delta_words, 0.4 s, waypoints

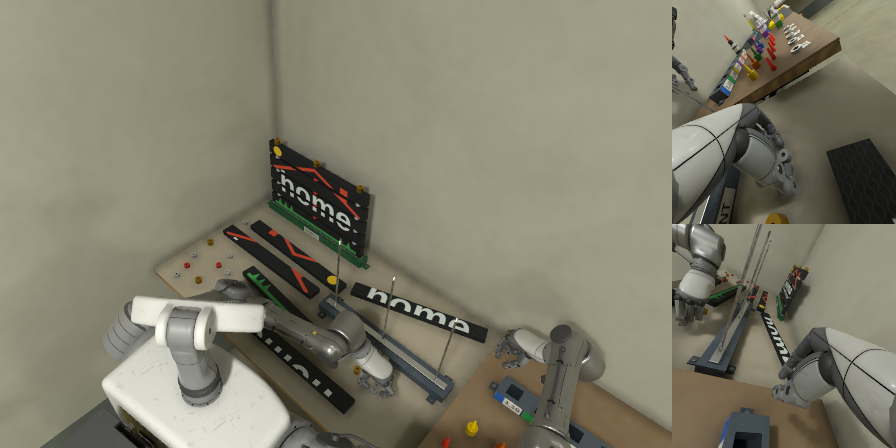R 500 1133 710, -21 97 12, -49 -21 84, 4, tips 16 36 135, 17 65 136, 7 47 80, -11 43 71. L 162 1266 684, 0 100 0, -89 0 45, 16, tips 16 -29 122, 17 -75 124, 7 -47 80, -11 -43 71. Base. Camera 1270, 3 68 74, 100 -4 0

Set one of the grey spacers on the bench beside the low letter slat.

R right 0 open 1t500500500i500500499m500500501r500500500 L left 3 up 17 away 3 ccw 1 close 2t500501501i500503500m500500500r500500501 B500500500
